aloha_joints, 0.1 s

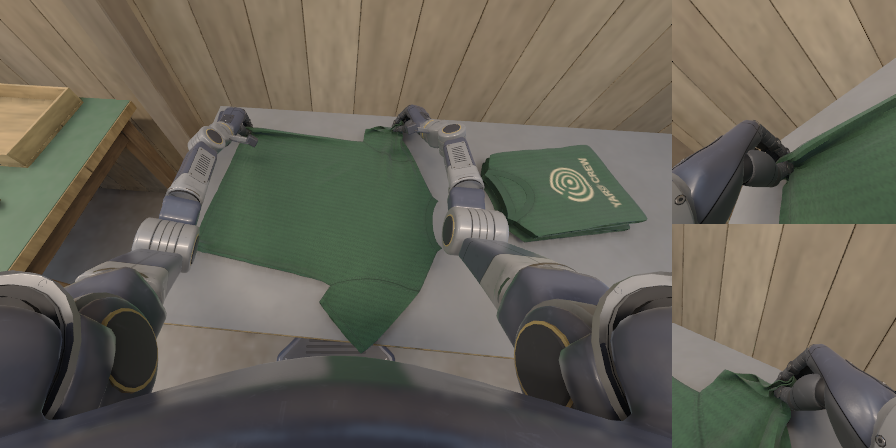R joints 11 52 -4 24 70 -30 -53, 776 -201 36, 39 42 -82, 90 -1 43, 0, tips 16 43 125, 22 52 126, 3 50 127, -12 47 122, -28 49 109. L joints 24 50 -34 33 62 -17 -39, 771 296 28, 47 -5 -88, -88 8 -47, 0, tips 16 -43 124, 22 -54 127, 6 -49 127, -12 -47 122, -28 -48 109. Torso joints 586. Base. Head 0 62. Camera 99 0 628, 47 0 -88, 0 -100 0
[0.415, 0.872, -0.599, 0.574, 1.089, -0.295, -0.689, 0.00, 0.016, -0.043, 0.124, 0.022, -0.054, 0.127, 0.006, -0.049, 0.127, -0.012, -0.047, 0.122, -0.028, -0.048, 0.109, 0.189, 0.909, -0.064, 0.420, 1.227, -0.527, -0.920, 0.00, 0.016, 0.043, 0.125, 0.022, 0.052, 0.126, 0.003, 0.050, 0.127, -0.012, 0.047, 0.122, -0.028, 0.049, 0.109, 0.586, 0.000, 0.000, 0.000, 0.001, 1.082]

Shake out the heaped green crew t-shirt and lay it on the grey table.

[0.423, 0.864, -0.602, 0.598, 1.048, -0.303, -0.648, 0.00, 0.020, -0.080, 0.104, 0.019, -0.030, 0.115, 0.005, -0.036, 0.120, -0.012, -0.047, 0.122, -0.028, -0.048, 0.109, 0.199, 0.884, -0.088, 0.484, 1.183, -0.538, -0.848, 0.00, 0.021, 0.081, 0.103, 0.019, 0.031, 0.115, 0.005, 0.036, 0.119, -0.012, 0.048, 0.122, -0.028, 0.050, 0.109, 0.586, 0.000, 0.000, 0.000, 0.001, 1.081]
